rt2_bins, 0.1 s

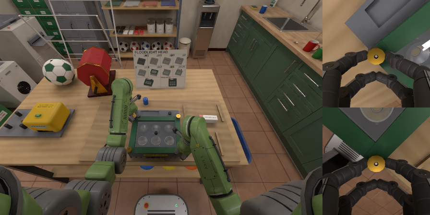R 340 -116 123, 0 1 -100, 69 -72 -1, 21, tips 19 -18 146, 18 19 146, -18 6 141, -18 -4 141. L 548 176 123, 0 0 -100, -67 -75 0, 21, tips 18 18 147, 18 -19 146, -18 -5 142, -18 6 142. Base. Head 0 52. Camera 108 0 783, 62 0 -78, 0 -100 0

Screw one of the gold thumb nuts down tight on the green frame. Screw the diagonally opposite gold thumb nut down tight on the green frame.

0 126 130 128 127 128 84 243 128 126 129 128 131 130 128 131 130 128 125 130 131 129 128 128 128 84 242 128 130 129 128 125 130 128 125 130 128 131 130 128 128 128 128 128
